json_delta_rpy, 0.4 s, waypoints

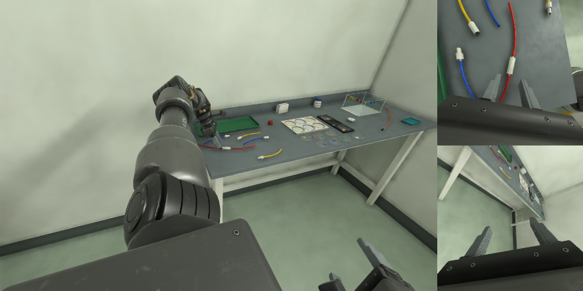R 361 170 195, 54 73 -41, 48 14 87, 80. L 329 848 39, 39 -16 -91, -38 -93 0, 40. Camera 78 85 576, 26 78 -57, 95 -31 0

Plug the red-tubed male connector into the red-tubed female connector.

{"right": {"position": {"x": -0.3, "y": -0.4, "z": 0.2}}, "left": {"position": {"x": -15.8, "y": -15.5, "z": 46.2}, "rotation": {"roll": 0.0, "pitch": 0.0, "yaw": -0.5}, "grip": 0.72}}
